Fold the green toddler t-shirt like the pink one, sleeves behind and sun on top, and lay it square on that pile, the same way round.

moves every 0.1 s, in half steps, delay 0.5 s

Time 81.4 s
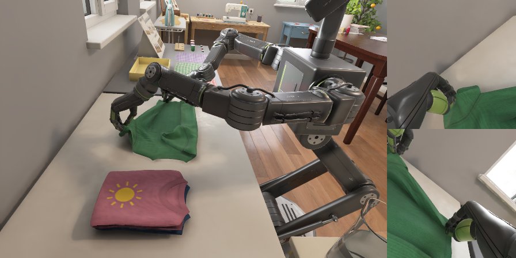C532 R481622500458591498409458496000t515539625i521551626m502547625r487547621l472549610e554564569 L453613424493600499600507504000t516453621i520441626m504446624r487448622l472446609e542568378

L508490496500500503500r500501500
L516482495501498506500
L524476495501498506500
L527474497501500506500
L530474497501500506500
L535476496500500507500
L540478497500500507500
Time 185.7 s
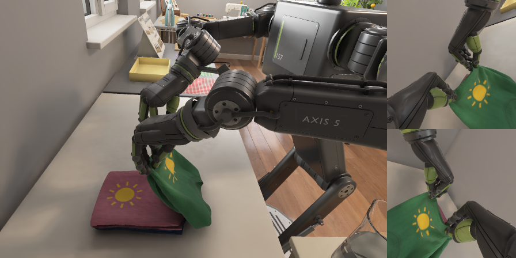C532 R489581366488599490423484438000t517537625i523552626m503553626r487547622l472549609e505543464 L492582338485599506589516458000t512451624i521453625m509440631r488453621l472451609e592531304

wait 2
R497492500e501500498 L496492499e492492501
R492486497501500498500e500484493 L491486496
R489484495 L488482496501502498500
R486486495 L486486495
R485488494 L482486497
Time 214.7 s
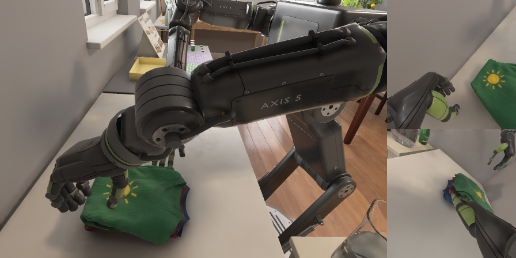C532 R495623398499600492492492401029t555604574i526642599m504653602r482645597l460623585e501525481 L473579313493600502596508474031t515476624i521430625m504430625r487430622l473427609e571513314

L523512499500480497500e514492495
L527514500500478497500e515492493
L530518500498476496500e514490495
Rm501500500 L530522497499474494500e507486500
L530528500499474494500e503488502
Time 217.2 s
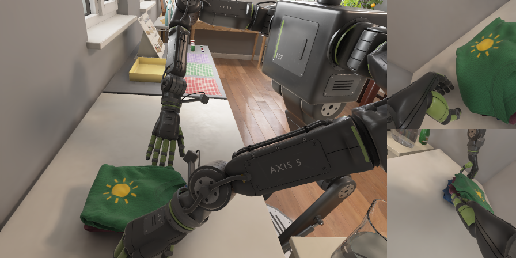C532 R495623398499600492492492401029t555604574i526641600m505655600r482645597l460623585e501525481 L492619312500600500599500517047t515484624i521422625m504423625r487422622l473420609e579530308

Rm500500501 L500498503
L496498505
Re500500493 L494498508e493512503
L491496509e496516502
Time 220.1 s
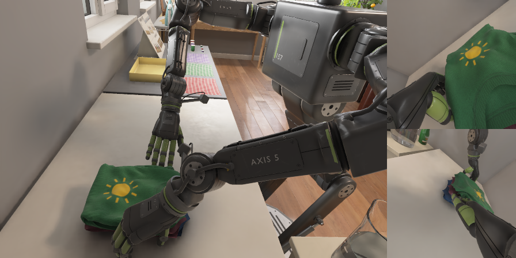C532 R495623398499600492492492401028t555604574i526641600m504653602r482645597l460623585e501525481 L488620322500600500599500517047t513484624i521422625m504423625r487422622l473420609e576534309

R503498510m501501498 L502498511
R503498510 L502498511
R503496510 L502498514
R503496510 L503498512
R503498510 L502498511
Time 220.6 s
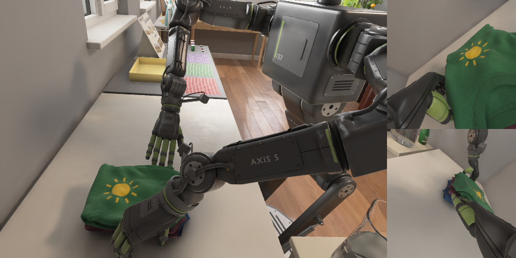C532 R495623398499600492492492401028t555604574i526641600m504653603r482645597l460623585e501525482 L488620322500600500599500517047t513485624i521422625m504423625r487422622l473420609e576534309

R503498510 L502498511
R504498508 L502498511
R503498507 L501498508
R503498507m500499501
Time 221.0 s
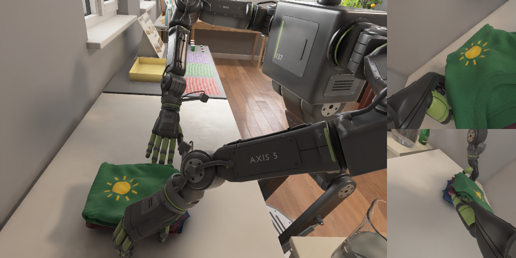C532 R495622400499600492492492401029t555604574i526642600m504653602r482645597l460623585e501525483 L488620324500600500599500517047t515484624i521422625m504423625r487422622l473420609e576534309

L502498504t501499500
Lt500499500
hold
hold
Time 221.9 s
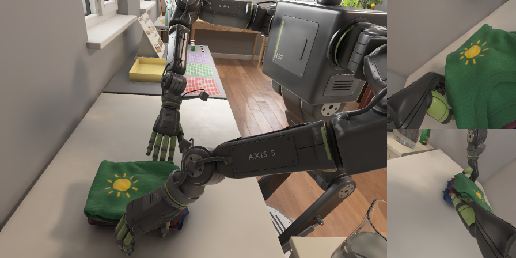C532 R495622402499600492492492401029t555604574i526642599m505653601r482645597l460623585e501524484 L488621326500600500599500517046t516484624i521422625m504423625r487422622l473420609e576534309

R502492521 L502494480
R501492523 L501494481
R504490522 L502492484
R504488522 L503486485
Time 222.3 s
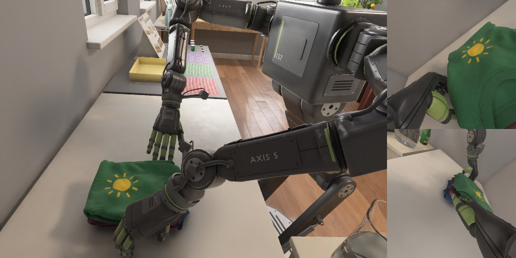C532 R495622405499600492492492401029t555604574i526642599m505653602r482645597l460623585e501524487 L488620323500600500599500517046t516483624i521422625m504423625r487422622l473420609e577534309

R502486521 L503482485
R503486520 L502480487e498484499
R503484520 L502478487
R501484518 L501476491
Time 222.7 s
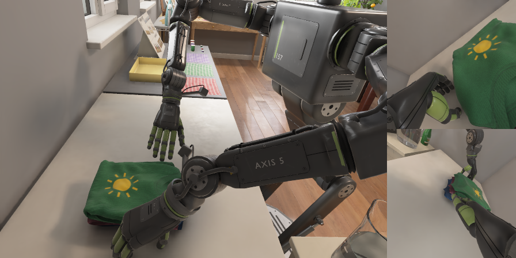C532 R495620409499600492492492401029t555604574i526642599m505653602r482645597l460623585e501522491 L488620318500600500599500517046t516483624i521422625m504423625r487422622l473420609e578533308

R501484516 L503478492
R503486512 L504480495
R505488511 L502482497
L500488500
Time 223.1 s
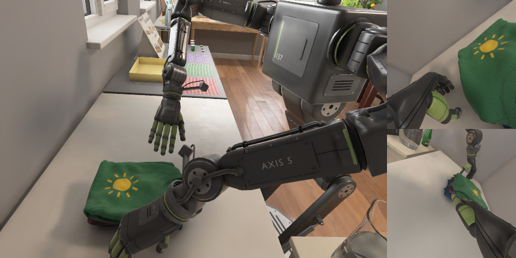C532 R495618413499600492492492401029t555604574i526642599m505653602r482645597l460623585e502519494 L489616315500600500599500517046t516483624i521422625m504423625r487422622l473420609e579530308

R502496504 L500494503
hold
hold
R503504500 L506490505
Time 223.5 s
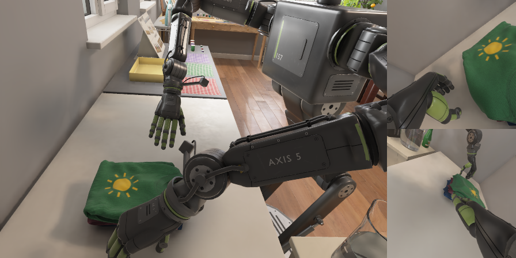C532 R495615415499600492492492401029t555604574i526642599m505653602r482645597l460623585e503515496 L489612313500600500598500517046t516483624i521422625m504423625r487422622l473420609e580529307

R504510498 L513484507498502499500
R504516495 L516478509
R505518494498500499500 L516476512500502500500
R505520494 L517474515
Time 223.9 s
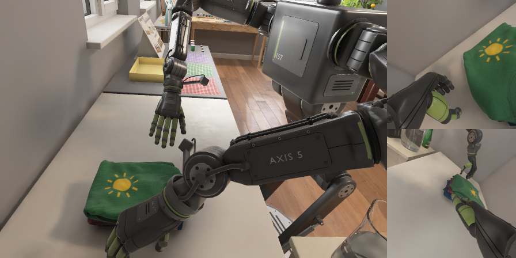C532 R495614416499600492492492401029t555604574i526642599m505653602r482645597l460623585e503515496 L489612313500600500599500517046t516483624i521422625m504423625r487422622l473420609e580529307

R505520494 L518474516500502500500
R504520491 L516474519
R504520491 L516478522500502500500
R504516491 L514482525
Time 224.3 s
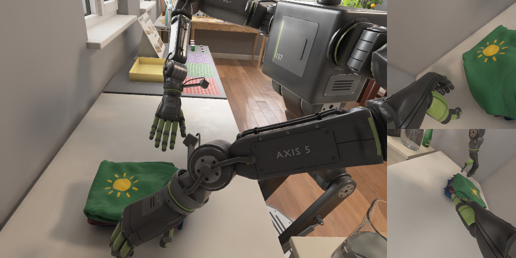C532 R495618414500600492492492401029t555604574i526642599m505653602r482645597l460623585e502519496 L491608314500600499599500516046t516483624i521422625m504423625r487422622l473420609e584527306

R504514491 L511486525500502500500
R504512491 L506492529
R503508492 L504496535
R502506494 L501498540e481494506
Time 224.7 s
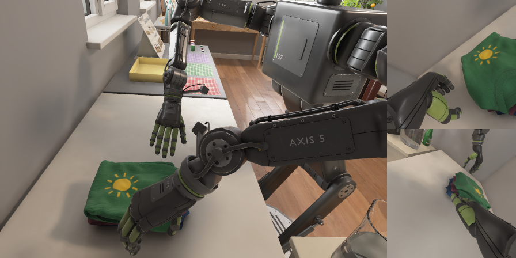C532 R496623412500600492492492401029t555604574i526642599m505653602r482645597l460623585e501525495 L495604318500600500599500515046t516483624i521422625m504423625r487422622l473420609e588526305

R502504494500500500500 L499500542
R502502494 L499500542
R502502494 L501502536
R501502491 L502500528
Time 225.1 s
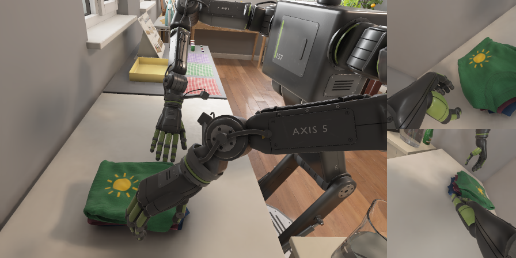C532 R497625409500600492492492401029t555604574i526642599m505653602r482645597l460623585e501528493 L496602323500600500599500514046t516483624i521422625m504423625r487422622l473420609e588525305

R501502491 L501502523
R503500492 L499506519
R504500495i500501498 L500508517
R502498494 L502508514
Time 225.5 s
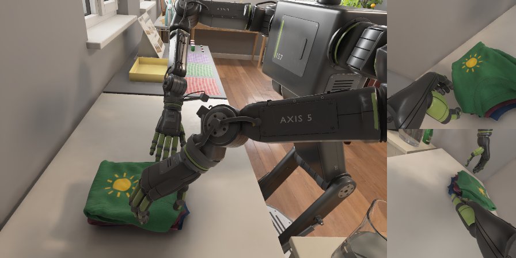C532 R496626408500600492492492401029t555604574i526642599m505653602r482645597l460623585e501529491 L496603331500600500599500514046t516483624i521422625m504423625r487422622l473420609e585525306

R502498494i501502497 L502508511
R502498494i501503497 L501508508
L501506506
Ri500503497 L502502504
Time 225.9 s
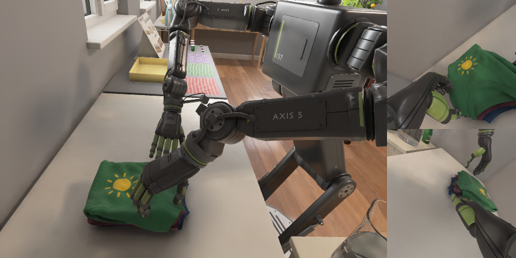C532 R497627406500600492492492401029t555604574i526642599m505653602r482645597l460623585e501530489 L495604335500600500599500514046t516483624i521422625m504423625r487422622l473420609e583526306

R502498501i500502498m499501500
Ri500501498
hold
Ri500499501m500501498
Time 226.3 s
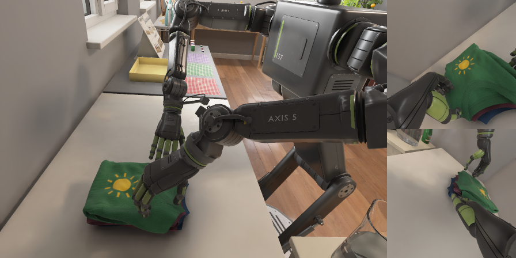C532 R497627404500600492492492401029t555604574i527643598m505653602r482645597l460623585e500530488 L495606337500600500599500514046t516483624i521422625m504423625r487422622l473420609e582527307

Rm500500499
Rm500501498
Rm500501499
L500498503
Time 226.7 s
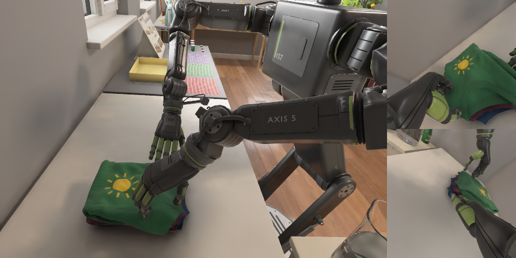C532 R496627404500600492492492401030t555604574i527645595m504653602r482645597l460623585e500530488 L495606337500600500599500514046t516483624i521422625m504423625r487422622l473420609e582527307

L500502503
L500504503
L502504501
Rm501500500 L503504502
L503504502
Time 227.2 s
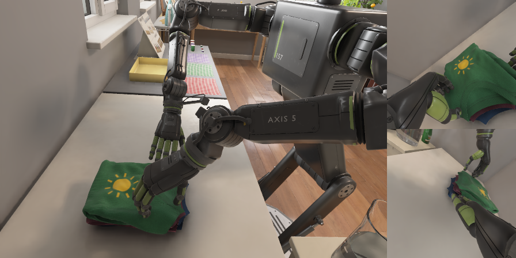C532 R496627404500600492492492401030t555604574i527643597m504654601r482645597l460623585e500530488 L495606337500600500599500514046t516483624i521422625m504423625r487422622l473420609e582527307

L502504504
L500504503
L502504501
L502504501
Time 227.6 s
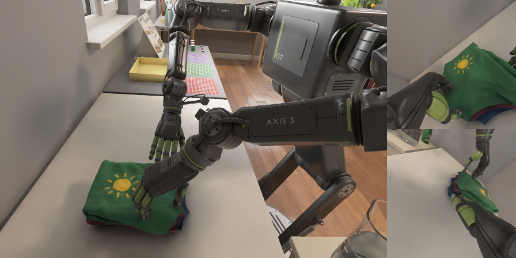C532 R496627404500600492492492401030t555604574i527643597m504654602r482645597l460623585e500530488 L495608337500600500599500514046t516483624i521422625m504423625r487422622l473420609e581528307

L502504501
L500504503
L500504503
Rm500499500 L502504504
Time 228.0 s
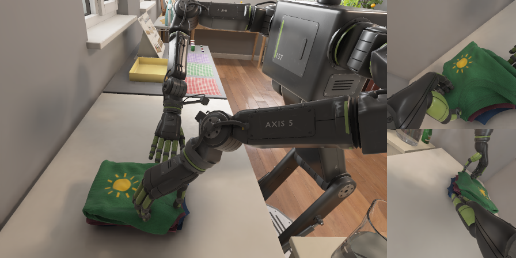C532 R496627404500600492492492401030t555604574i527643597m505654602r482645597l460623585e500530488 L495609337500600500599500514046t516483624i521422625m504423625r487422622l473420609e581529307

L503504502
L503506502
Rm500501500 L502506501
L500494503m501499501
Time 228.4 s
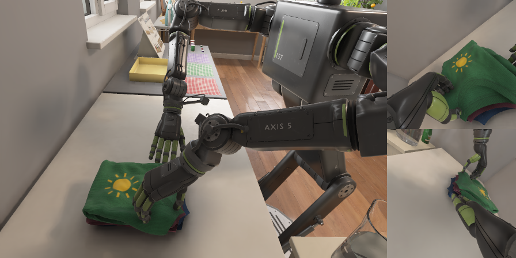C532 R496627404500600492492492401030t555604574i527643597m505654602r482645597l460623585e500530488 L495611337500600500599500514046t516483624i521422625m504423625r487422622l473420609e581529307

Li500500501
hold
hold
hold
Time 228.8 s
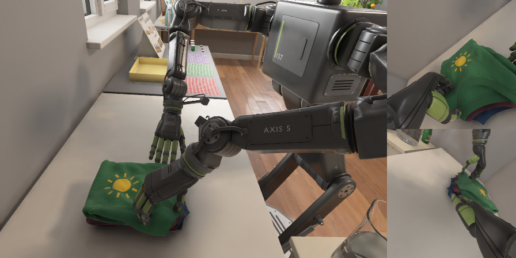C532 R497627404500600492492492401029t555604574i527643597m505653602r482645597l460623585e500530488 L495612337500600500599501514046t516483624i521422625m504423625r487422622l473420609e581530307

hold
Lm499500500
Lm499500499
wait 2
L500500503
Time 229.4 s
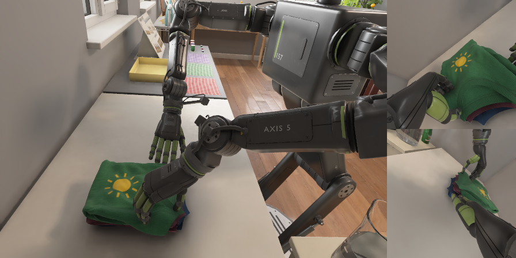C532 R496627404500600492492492401030t555604574i527643597m505653602r482645597l460623585e500530488 L495611337500600500599500514046t516484624i521422626m504422625r487422622l473420609e581530307

L502500504
Li500500499
L501498506
L501498508m501500501
L501498508
L501500508
L500500510
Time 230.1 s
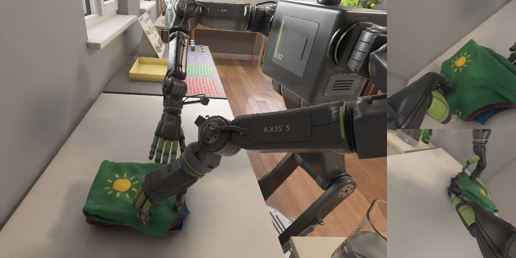C532 R496627404500600492492492401030t555604574i527643597m505653602r482645597l460623585e500530488 L495612337500600500599500514046t516484624i521422626m504422625r487422622l473420609e581530307

L502498511i500500501
L502498511
L502498511
L502498511
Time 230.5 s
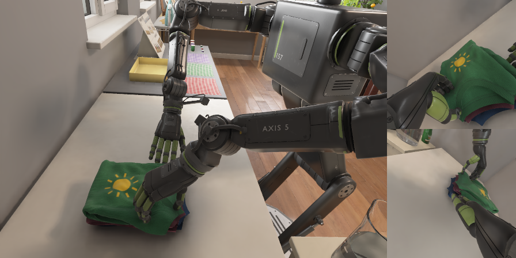C532 R496627404500600492492492401030t555604574i527643597m505653602r482645597l460623585e500530488 L495612338500600500599500514046t516483624i521422625m504422626r487422622l473420609e580530307

L501498508m499500500
L501498508
hold
L503498507
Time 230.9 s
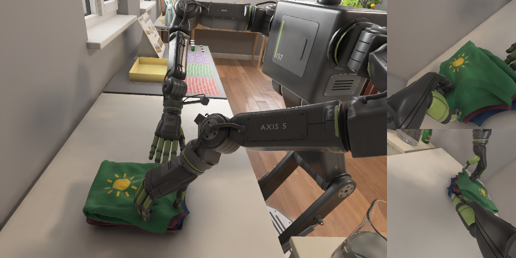C532 R496627404500600492492492401030t555604574i527643597m505653602r482645597l460623585e500530488 L495612340500600500599500514046t516484624i521422626m504422626r487422622l473420609e579531308

hold
hold
Lm501499499
hold
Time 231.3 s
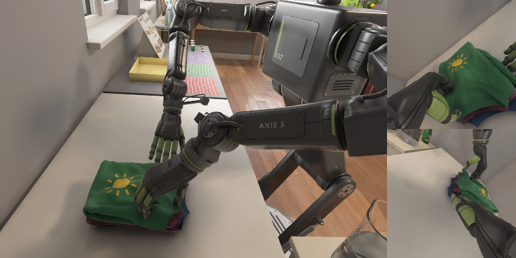C532 R496627404500600492492492401030t555604574i527643597m505653602r482645597l460623585e500530488 L495612341500600500599500514046t516483624i521422626m503422626r487422622l473420609e579531308

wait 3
R501498506 L500494503m500500501
R501498508 L500490503
R502498511 L500486503m500501501
R502498514 L502482501
R503496517 L502478501
R501496518 L502476504
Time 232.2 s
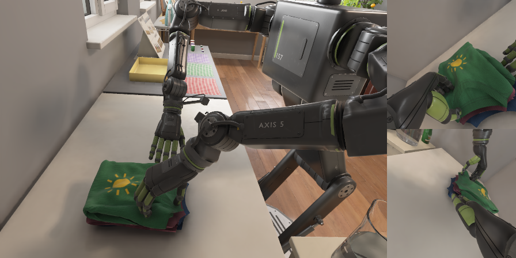C532 R496627404500600492492492401030t555604574i527643597m505653602r482645597l460623585e500530488 L495612341500600500599500514047t516484624i521422626m504422625r487422622l473420609e579531308

R501496518 L502474504
R502496521 L502472501
R501494523 L500468497
R501490526 L499468492
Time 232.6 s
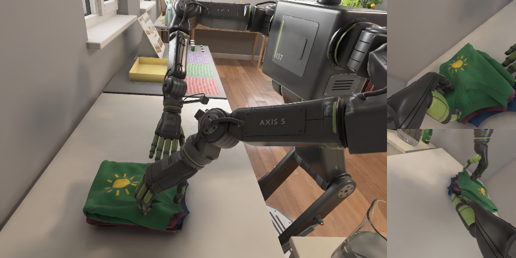C532 R496627406500600492492492401030t555604574i527643597m505653602r482645597l460623585e501530490 L495609341500600500599500514046t516484624i521422626m504422626r487422622l473420609e580529308

R501484526 L496466485
R502480524 L496466478
R501478526 L494466474
R501476526 L493468468e508482499
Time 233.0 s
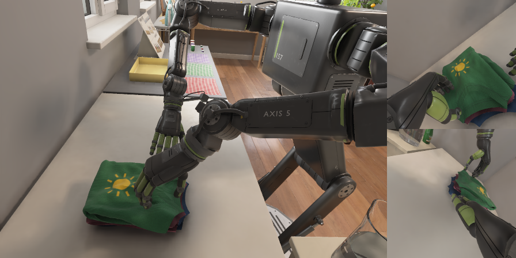C532 R496626410500600492492492401030t555604574i527643597m505653602r482645597l460623585e501529494 L495604341500600500599500514046t516484624i521422626m504423626r487422622l473420609e581527307

R502474524 L491466464
R501476523 L493468465
R502476521 L493472468
R501478518 L494474471
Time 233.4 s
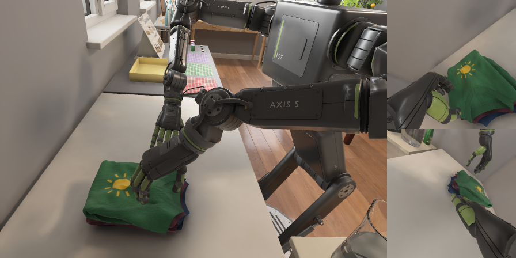C532 R496623415500600492492492401030t555604574i527643597m505653602r482645597l460623585e501525498 L494597337500600500599500514046t516484624i521422626m504423626r487422622l473420609e584525306

R503480517 L494478474
R501484516 L495482479
R501490508 L498488489
R502496504
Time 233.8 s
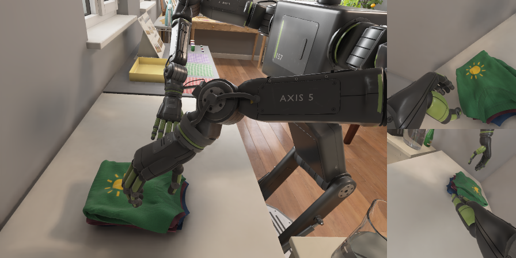C532 R496618420500600492492492401030t555604574i527643597m505653602r482645597l460623585e503518501 L492591329500600500599500514046t516484624i521422626m504423626r487422622l473420609e586522306

hold
hold
R502490504 L502490504t499512500i500489500m500488500r500489500l500490499
R501482506 L502484504t499524500i500477500m500477500r501480501l499481496
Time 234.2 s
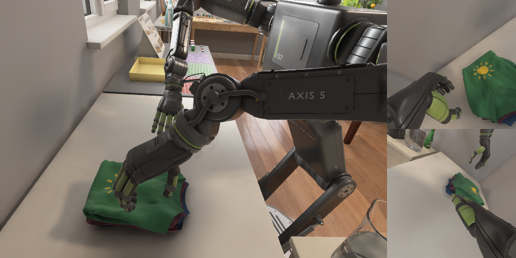C532 R496615423500600492492492401030t555604574i527643597m505653602r482645597l460623585e504514502 L491587324500600500599500514046t516484624i521422626m504423626r487422622l473420609e587521306

R499478504e505478496 L500480503t500522500i500477499m500478500r501476500l499480493
R501480506e504484501 L502480501t500517498m500483499r500483499
R500480507e505484504 L502480501i500494498l500494497
R500474507e506484509 L502476504
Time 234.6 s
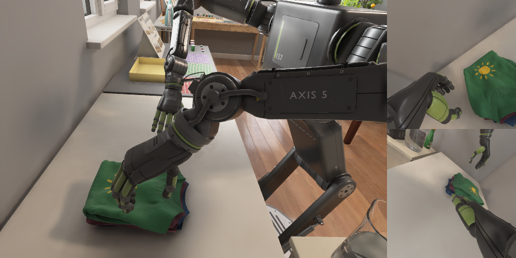C532 R496614423500600492492492401030t555604574i527643597m505653602r482645597l460623585e504513502 L491587323500600500599500514052t515486625i521419626m504420626r487419622l473417609e587521306

R497468508e508484513 L502470504r500499500
R496462509 L500466503
R496456512 L503464502
R496454512e514474518 L502460501
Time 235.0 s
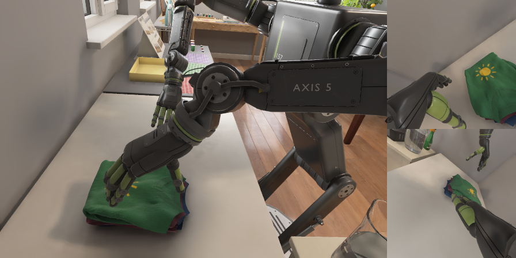C532 R495610424500600492492492401030t555604574i527643597m505653602r482645597l460623585e505509502 L491583323500600500599500514096t515511623i521396625m504395626r487394622l472399604e587520306

R497458510 L502460501
R497460510 L500464503
R496464509 L502466504
R497468508 L502472504
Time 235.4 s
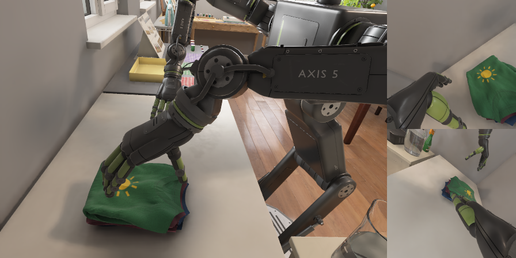C532 R494603425500600492492492401030t555604574i527643597m505653602r482645597l460623585e507504505 L491577323500600500599500514096t515512623i521397625m504394625r487393622l472396603e588518306

R500474507 L500476503e495488504
R501482506 L500482503e495488504
hold
R500496503
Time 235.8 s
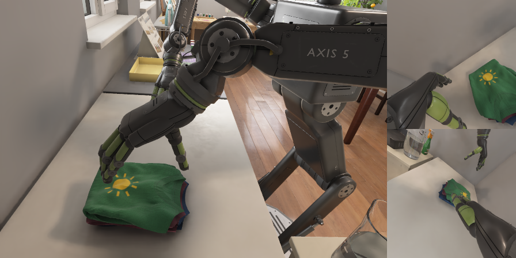C532 R493595427500600492492492401030t555604574i527643597m505653602r482645597l460623585e510499509 L491569323500600500599500514096t515513623i521397625m504394625r487393622l472396603e589516306

hold
R502498501
hold
L503496502
